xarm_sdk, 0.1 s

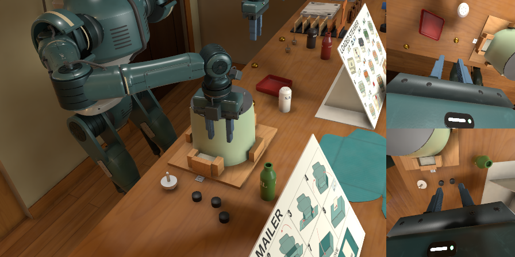R 527 -201 190, 0 0 -100, 99 13 0, 38. L 426 268 255, -1 1 -100, 0 -100 -1, 30. Base. Camera 882 -836 761, -45 66 -60, 86 50 -10
right.set_servo_cartesian([526.6, -201.1, 190.0, 179.8, -0.2, 97.5])
right.set_gripper_position(296)
left.set_servo_cartesian([426.4, 268.1, 255.4, -179.6, 0.6, 0.0])
left.set_gripper_position(235)
base.move(0.0, 0.0, 0.0)

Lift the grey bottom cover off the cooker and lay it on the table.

right.set_servo_cartesian([498.6, -144.0, 218.0, 179.8, -0.2, 95.0])
left.set_servo_cartesian([426.4, 268.2, 255.4, -179.6, 0.6, 0.0])
